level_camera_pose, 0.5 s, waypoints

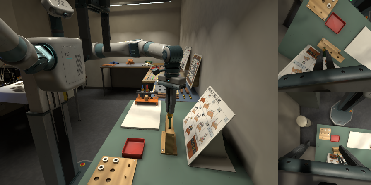R -132 16 521, 0 100 0, 20 0 98, 128. L 140 307 675, 0 100 0, -59 0 81, 11. Base. Camera 528, -1 30 95, 100 3 0
R467504380500600500520500598128 L535577419500600500441500581011 B500500500

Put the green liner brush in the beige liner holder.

L535589419500600500441500581000
